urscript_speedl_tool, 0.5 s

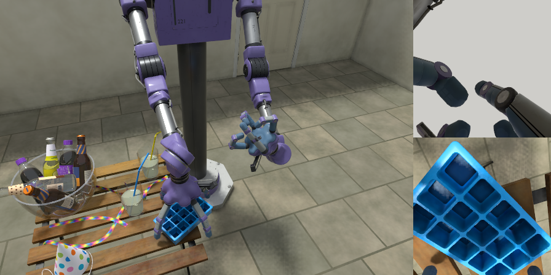R -83 838 594, 3 100 -7, -69 -3 -72, 195, tips 0 -121 173, 121 0 173, 0 121 172, -120 0 172. L 125 555 750, -62 -73 -29, 20 21 -96, 15, tips 0 0 179, 35 0 132, 0 -34 132, -34 0 132. Camera 867, 0 63 78, 100 0 0

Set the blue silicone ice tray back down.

speedl(in_tool([0.017, 0.004, -0.101, -0.08, 0.10, 0.00]), a=5) # right
rq_move(0) # right
set_thumb([0.000, 0.000, 0.000]) # right
set_index([0.000, 0.000, 0.000]) # right
set_middle([0.000, 0.000, 0.000]) # right
set_ring([0.000, 0.000, 0.000]) # right
speedl(in_tool([0.000, 0.000, 0.000, 0.00, 0.00, 0.00]), a=5) # left
rq_move(235) # left
set_thumb([0.000, 0.000, 0.000]) # left
set_index([0.000, 0.000, 0.000]) # left
set_middle([0.000, 0.000, 0.000]) # left
set_ring([0.000, 0.000, 0.000]) # left
